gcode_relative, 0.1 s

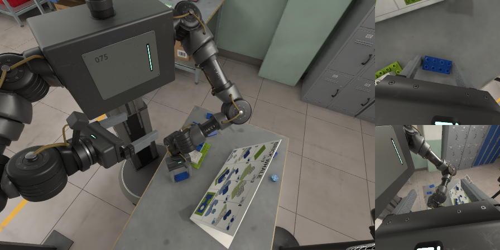R 338 -80 1328, -19 93 -31, 94 26 22, 110. L 358 42 818, 44 -13 -89, -28 -96 0, 78. Base. Camera 620 -146 1715, -45 36 -82, 60 80 3

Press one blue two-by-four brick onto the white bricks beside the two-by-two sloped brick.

T2 G91 G1 X0.0 Y0.0 Z0.0 A0.0 B0.0 C0.0 S37.6
